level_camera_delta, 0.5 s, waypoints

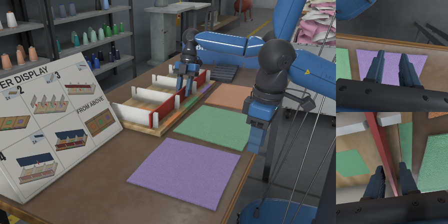R 59 472 1146, -15 94 -30, 89 0 -46, 30. L 214 398 631, -6 100 4, -52 0 -86, 30. Base. Camera 527, 0 44 90, 100 1 0

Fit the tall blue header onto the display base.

R510441532499517503500 B500500500
